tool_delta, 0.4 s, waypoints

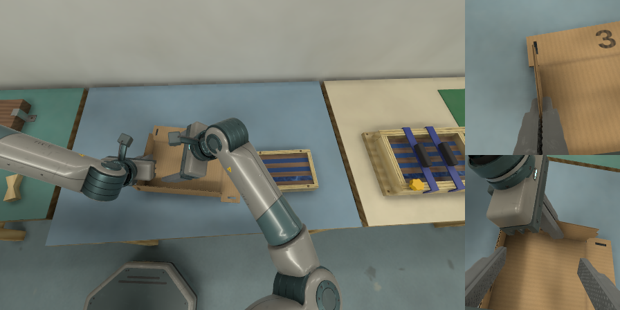R -168 581 249, -64 76 12, 7 -10 99, 100. L -265 658 292, -1 82 57, 100 6 -7, 2. Base. Camera 696, 2 91 42, 100 -2 0

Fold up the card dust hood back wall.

R488585513509500506500 L501499501500500500498 B500500500
